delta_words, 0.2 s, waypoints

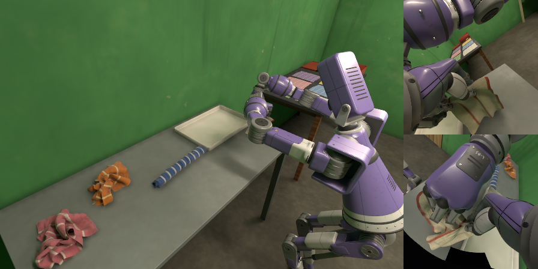R 358 710 1312, 14 98 17, -64 22 -73, 0, tips 15 36 125, 22 49 125, 4 50 126, -13 47 122. L 426 710 1263, 14 98 17, -64 22 -74, 0, tips 15 -37 125, 22 -50 126, 5 -50 126, -13 -47 121. Base. Camera 1702, 3 56 83, 100 -5 0

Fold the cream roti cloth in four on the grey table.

R left 8 down 12 near 10 tipaway 1 tipright 1t504534483i497480490m500490495r500501500 L left 8 down 12 near 10 tipaway 2 tipright 1t505466483i497519491m500510495r500500500 B500500500
